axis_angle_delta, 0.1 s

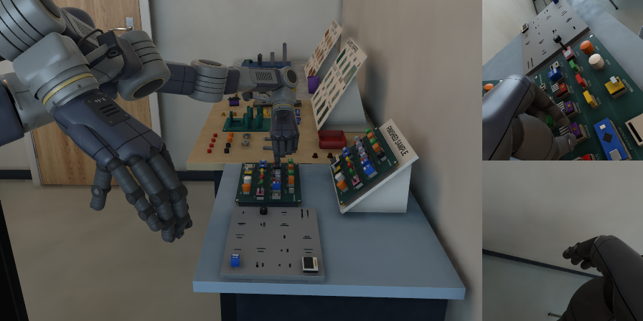R 369 -291 1098, 0 0 -100, 94 -34 0, 96, tips 15 -12 123, 21 106 124, 4 106 125, -13 107 122, -28 104 102. L 495 479 843, -1 -7 -100, -7 100 -7, 1, tips 15 -36 124, 16 -58 126, 7 -45 63, -10 -43 56, -22 -42 51. Base. Camera 546 -759 1355, -11 92 -38, 99 11 -3

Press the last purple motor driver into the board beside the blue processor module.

right position: 0.0 0.0 0.0
left position: 0.0 0.0 -0.9; rotation: -0.08 1.00 -0.05 0.1; gripper: 0.0; thumb: 0.3 -1.8 -0.6; index: 0.3 1.7 -0.7; middle: 0.0 0.0 0.0; ring: 0.0 0.0 0.0; little: 0.0 0.0 0.0
